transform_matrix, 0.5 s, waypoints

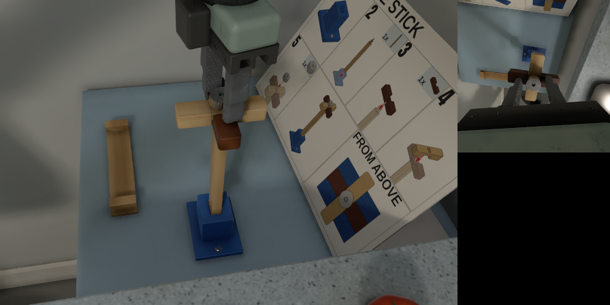R 602 134 266, 0 0 -100, 24 -97 0, 42. Camera 517 -213 574, 18 64 -75, 98 -21 6
matrix: 0.970 0.241 -0.002 0.602 0.241 -0.970 -0.001 0.134 -0.002 0.001 -1.000 0.266; gripper: 0.042

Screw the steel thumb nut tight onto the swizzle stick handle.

matrix: 0.968 0.251 -0.005 0.601 0.251 -0.968 -0.001 0.135 -0.005 0.000 -1.000 0.266; gripper: 0.000
